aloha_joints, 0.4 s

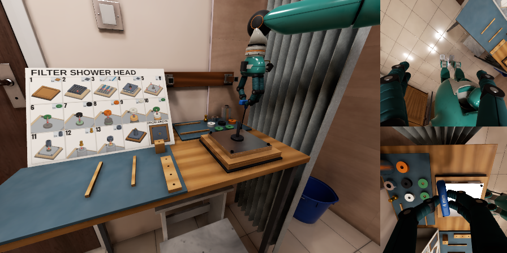R joints -21 91 33 94 94 -90 -151, 313 -597 153, 1 1 -100, -86 51 0, 10, tips 0 -14 145, 12 13 146, -12 15 146. L joints 121 78 -67 115 -53 101 -17, 341 184 389, 0 -7 -100, 4 -100 7, 126, tips 0 75 145, 12 -74 147, -12 -74 147. Torso joints 467. Base. Head -52 22. Camera 165 -73 254, 58 -73 -37, -78 -62 0
[2.114, 1.366, -1.164, 2.015, -0.925, 1.761, -0.290, 1.00, 0.000, 0.075, 0.145, 0.012, -0.074, 0.147, -0.012, -0.074, 0.147, -0.361, 1.587, 0.571, 1.645, 1.637, -1.567, -2.627, 0.08, 0.000, -0.014, 0.145, 0.012, 0.013, 0.146, -0.012, 0.015, 0.146, 0.467, 0.000, 0.000, 0.000, -0.900, 0.383]

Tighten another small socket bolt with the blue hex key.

[2.131, 1.368, -1.155, 2.015, -0.917, 1.771, -0.281, 1.00, 0.000, 0.075, 0.145, 0.012, -0.074, 0.147, -0.012, -0.074, 0.147, -0.435, 1.595, 0.640, 1.666, 1.655, -1.548, -1.887, 0.00, 0.000, 0.006, 0.136, 0.012, 0.000, 0.141, -0.012, -0.006, 0.136, 0.464, 0.000, 0.000, 0.000, -0.899, 0.383]
